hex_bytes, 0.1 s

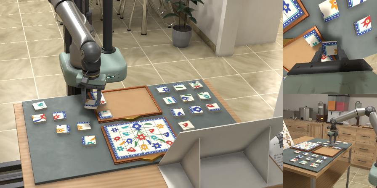R -155 1005 1505, 0 100 0, -100 0 9, 48. Base. Camera 1069, 2 54 84, 100 -5 0

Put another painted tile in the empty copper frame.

7576E47FE8067F758FA75800800800
